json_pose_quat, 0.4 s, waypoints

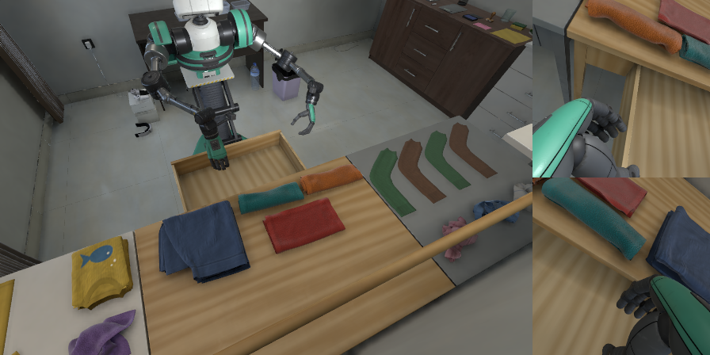R 679 -124 900, -27 10 -96, 96 -4 -28, 50, tips 15 14 124, 21 79 125, 4 79 125, -13 80 121, -27 82 110. L 588 300 860, -3 -81 -58, -82 -31 48, 46, tips 15 -16 125, 21 -77 125, 4 -77 125, -13 -77 121, -27 -80 109. Base. Camera 1429 -252 1738, -55 25 -80, 40 92 1
{"right": {"position": [0.679, -0.124, 0.900], "rotation": [0.132, -0.720, -0.679, 0.065], "gripper": 0.050, "thumb": [0.015, 0.014, 0.124], "index": [0.021, 0.079, 0.125], "middle": [0.004, 0.079, 0.125], "ring": [-0.013, 0.080, 0.121], "little": [-0.027, 0.082, 0.110]}, "left": {"position": [0.588, 0.300, 0.860], "rotation": [0.411, 0.786, -0.418, 0.197], "gripper": 0.046, "thumb": [0.015, -0.016, 0.125], "index": [0.021, -0.077, 0.125], "middle": [0.004, -0.077, 0.125], "ring": [-0.013, -0.077, 0.121], "little": [-0.027, -0.080, 0.109]}, "base": [0.000, 0.000, 0.000]}

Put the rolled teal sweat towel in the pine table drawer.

{"right": {"position": [0.679, -0.124, 0.899], "rotation": [0.133, -0.719, -0.679, 0.065]}, "left": {"position": [0.677, 0.186, 0.855], "rotation": [0.348, 0.722, -0.575, 0.164], "middle": [0.004, -0.078, 0.125], "ring": [-0.012, -0.077, 0.122]}}
